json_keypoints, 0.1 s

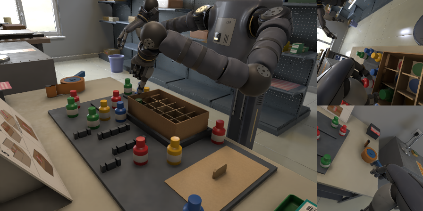R 472 -246 191, 0 0 -100, 100 0 0, 96, tips 15 -12 123, 21 106 124, 4 106 125, -13 107 122, -28 104 102. L 574 150 120, 26 -11 -96, 38 93 0, 19, tips 15 -22 124, 16 -70 126, 7 -43 65, -10 -41 58, -21 -40 52. Base. Camera 824 847 386, -38 -83 -41, -91 41 3
{"right": {"points": [472.4, -245.5, 311.0, 414.3, -245.6, 191.1, 530.3, -245.6, 191.0], "thumb": [14.9, -12.0, 123.1], "index": [21.1, 105.6, 124.2], "middle": [3.9, 106.3, 125.3], "ring": [-12.5, 106.7, 121.6], "little": [-28.1, 104.4, 102.2]}, "left": {"points": [541.8, 163.3, 234.8, 580.9, 168.2, 119.7, 566.1, 131.8, 119.9], "thumb": [15.2, -22.4, 124.3], "index": [15.5, -69.9, 125.6], "middle": [6.6, -43.5, 65.0], "ring": [-10.0, -41.5, 57.8], "little": [-21.5, -40.2, 51.8]}, "base": [0.0, 0.0, 0.000]}

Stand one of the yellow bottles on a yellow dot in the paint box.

{"right": {"points": [472.5, -246.3, 310.8, 414.4, -246.3, 190.8, 530.4, -246.3, 190.8]}, "left": {"points": [528.6, 112.8, 247.5, 553.3, 125.4, 129.0, 539.8, 86.9, 129.1], "thumb": [15.2, -20.8, 124.3], "index": [15.5, -71.9, 125.6], "middle": [6.6, -42.6, 71.7], "ring": [-10.0, -40.6, 63.8], "little": [-21.6, -39.3, 56.9]}, "base": [-0.1, 0.0, 0.000]}
